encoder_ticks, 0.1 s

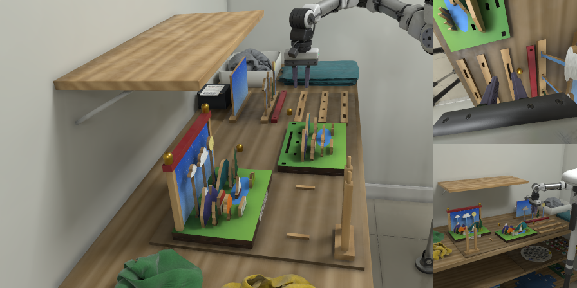R joints 52 107 -88 116 -74 84 -29, 673 55 146, 1 1 -100, 100 3 1, 28. Torso joints 631. Base. Camera 513 1434 635, 30 -84 -45, -95 -29 -9
2644,3260,1045,3366,1203,3001,1720,28,631,0,0,2048

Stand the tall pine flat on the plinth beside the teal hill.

2695,3251,1043,3329,1197,3015,1633,28,631,0,0,2048
